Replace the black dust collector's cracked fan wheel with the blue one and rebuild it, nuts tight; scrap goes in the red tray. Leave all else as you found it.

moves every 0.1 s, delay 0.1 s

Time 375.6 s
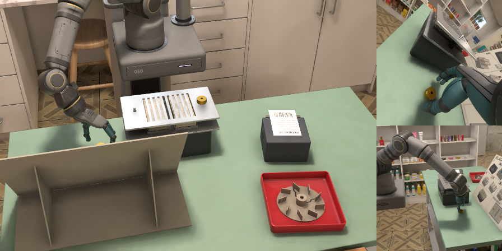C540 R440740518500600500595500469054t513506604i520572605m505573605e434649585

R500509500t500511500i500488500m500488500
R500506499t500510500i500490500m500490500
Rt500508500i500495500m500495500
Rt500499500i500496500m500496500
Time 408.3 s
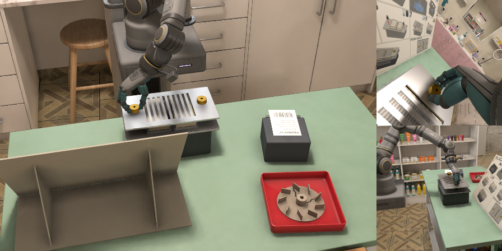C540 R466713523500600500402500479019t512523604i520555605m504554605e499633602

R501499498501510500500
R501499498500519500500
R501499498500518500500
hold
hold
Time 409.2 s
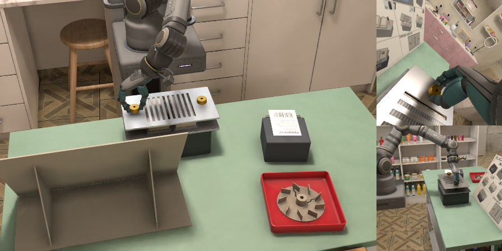C540 R466713523501600499400501498019t511523604i521555605m505555605e500636599

R500499499501507501500i497482493
R500499499501514501500
R500500499500514500500
R500499499500509500500
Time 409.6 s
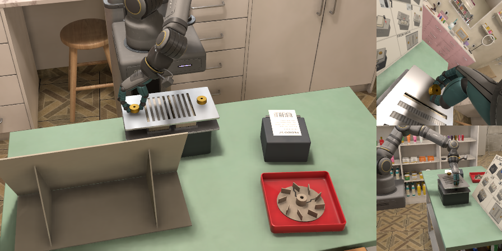C540 R466713523500600500400500501019t510523604i521555605m505555605e501638597

hold
Rt511529487
hold
hold
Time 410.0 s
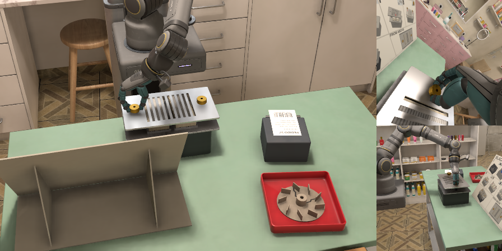C540 R466713523500600500401500511019t510523604i521555605m505555605e501639596

R500499499500499500500t506516495i497491497m500493497
R500499499500498500500t499500500i500499500m500499500
R500499499500494500500t500499500i500501500m500501500
R499500500500491500500t500499500i500501500m500501500
Rt501499500i500502500m500502500
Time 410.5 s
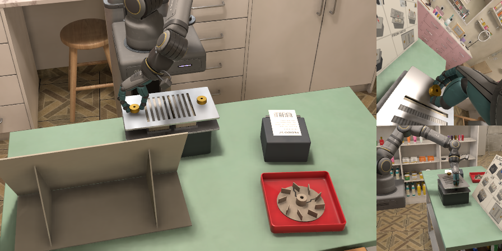C540 R466713523500600500400500508022t508521604i522556606m505557606e501639596

R499500500500495500500t501498500i500502500m500502500
Rt502494500i500506500m500506500
Rt503495501i499505500m500504500
Rt502497501i499503500
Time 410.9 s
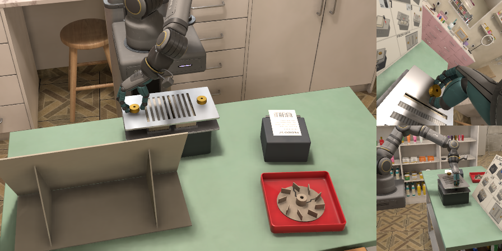C540 R466713523500600500400500501028t510519604i522559606m505560606e501638598

hold
Rt501501500i499500500
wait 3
Rt500505500i500494500m501494500
hold
Rt500505500i500494500m500494500
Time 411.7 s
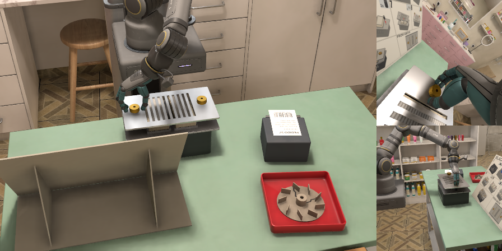C540 R466713523500600500400500501032t512517605i520561606m505562606e501637598

Rt500505500i500494500m500494500
Rt501506499i500496499m500496499
R499500500t502518494i499491497m500491496
Rt503529488i498486495m499487493
Rt504531487i498485495m499485493
Rt503531486i497484494m499484493
Rt503531487
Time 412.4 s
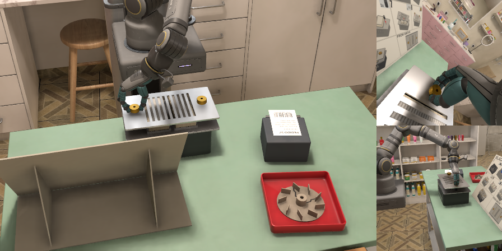C540 R466714523500600500400500501020t513523604i520555605m506556605e501637598

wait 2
R499499500
hold
R499499500500502500500
R499499500500511500500
R499499500500519500500
R499499500500518500500
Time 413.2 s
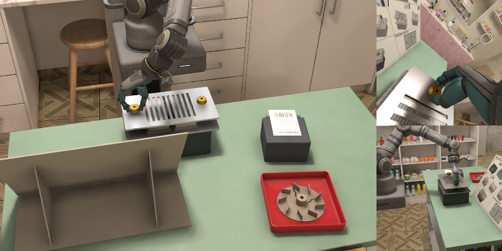C540 R466713523500600500400500507020t512523604i520555605m506556605e501638597

hold
hold
R499499501500502499500
Rt508531487i498485495
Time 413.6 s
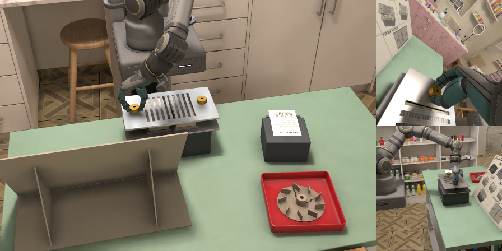C540 R466713523500600500402500519020t509523604i520554605m506556605e502641594

hold
R499499501500496500500t504517495i499492498m499491497
R499498501500488500500t499500500i499500500m500499500
R499496501500485500500t499499500i499501500m500501500
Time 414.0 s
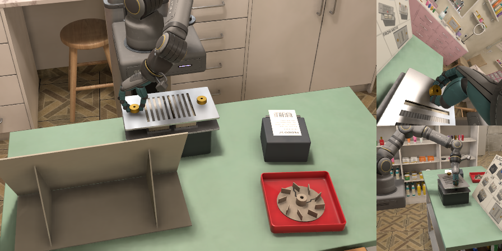C540 R466713523500600500402500518020t509522604i521554605m506556606e501641594

R499492501500488500500t500499500i499502500m500502500
R500487500t500499500i499502500m500502500
R500482500t500499500i500503500m500503500
R500472501500495500500t501492500i500509500m500508500
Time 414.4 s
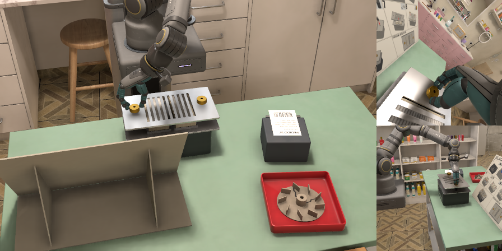C540 R466711523500600500400500506025t509519605i520557605m506558606e501637597

R499460504500490500500t502488500i500514500m500512500
R499449507500484500500t503484500i500517500m500516500
R499443509500480500500t502486500i500514500m500514500
R499441510501479500500t502491500
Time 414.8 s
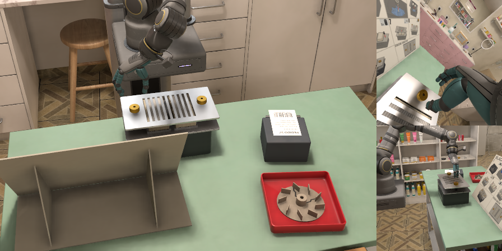C540 R466698524500600499400500494053t511507605i520573606m506572606e497632603

R499441511501479500500
R499448510501481500500
R499459509500485500500
R499473506500490500500
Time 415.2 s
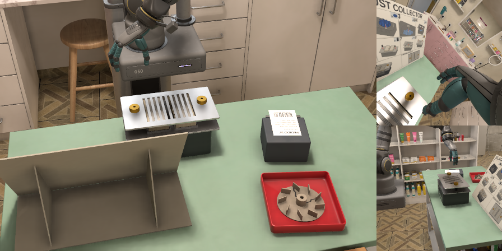C540 R466680528500600500404500472065t513500605i520578606m506578606e486623614

R499485503500494500500
R499494501
hold
hold
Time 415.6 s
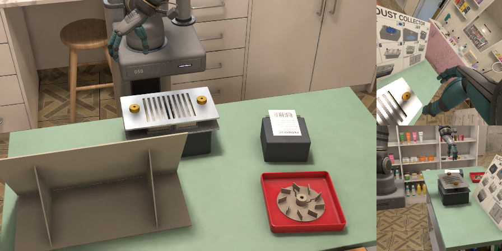C540 R466675529500600500406500465066t513500605i520578606m506578606e478621618

hold
hold
hold
hold
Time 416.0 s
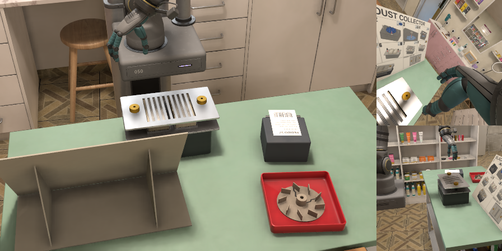C540 R466675529500600500406500465066t513500605i520578606m506578606e478621618

hold
hold
hold
hold
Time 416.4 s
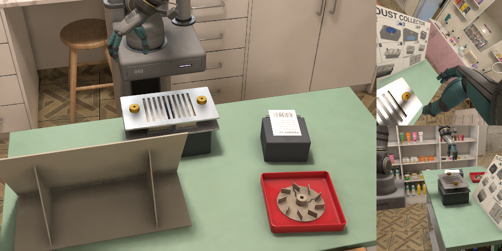C540 R466675529500600500406500465066t513500605i520578606m506578606e478621618

done
